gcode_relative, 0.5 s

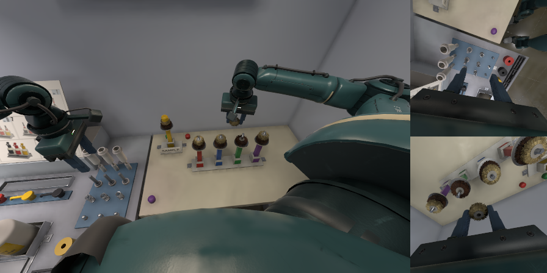R 416 -370 237, 20 -16 -97, 66 75 1, 39. L 486 119 259, 0 0 -100, -94 34 0, 54. Base. Head -31 47. Camera 97 -41 622, 58 -35 -73, -52 -85 0

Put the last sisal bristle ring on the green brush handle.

T1 G91 G1 X-42.3 Y-8.7 Z-4.8 A0.0 B0.2 C-7.0 S26.7
